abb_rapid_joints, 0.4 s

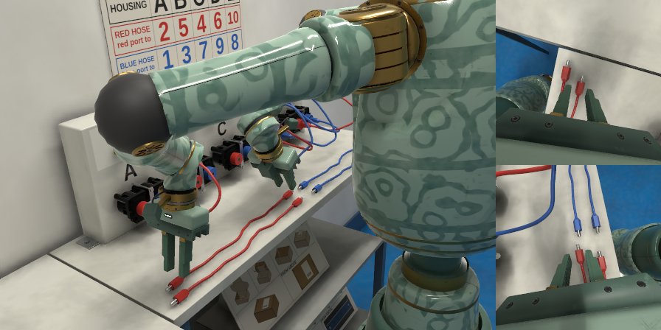R joints 91 -9 -126 82 -121 101 -30, 380 -38 45, 1 -50 -87, -100 -3 0, 27. L joints 89 64 -120 116 -141 83 -51, 362 361 44, -1 20 -98, 100 3 0, 27. Torso joints 356. Base. Camera -206 843 554, 57 -72 -40, -80 -60 -6
T_ROB_R: MoveAbsJ [91.5,-9.1,-126.4,82.4,-120.6,100.9,-30.3], vmax, fine, tool0;
T_ROB_R: g_MoveTo 27.4;
T_ROB_L: MoveAbsJ [89.1,64.2,-120.0,116.3,-141.1,82.9,-50.6], vmax, fine, tool0;
T_ROB_L: g_MoveTo 27.3;
Set_torso [356.4];
Set_base [0.0,0.0,0.0];

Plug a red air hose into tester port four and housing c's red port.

T_ROB_R: MoveAbsJ [87.9,-9.9,-128.4,79.3,-122.2,98.7,-29.2], vmax, fine, tool0;
T_ROB_L: MoveAbsJ [84.9,61.4,-119.6,111.6,-141.3,79.0,-48.9], vmax, fine, tool0;
Set_base [0.1,0.0,0.0];
